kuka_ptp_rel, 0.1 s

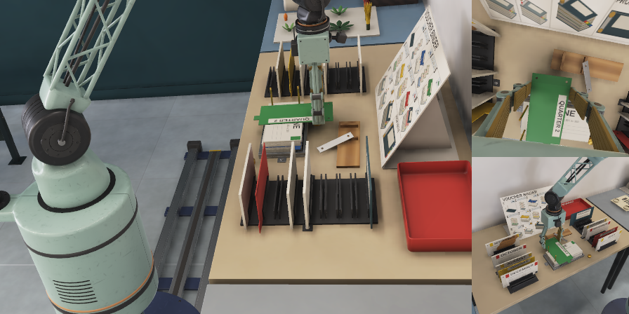R joints 58 34 112 0 33 31, 403 -592 65, 0 0 -100, -100 -3 0, 105. Torso joints 12. Camera -1107 -678 942, 81 19 -56, 13 -98 -13

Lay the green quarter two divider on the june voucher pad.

GRIP(89.5)
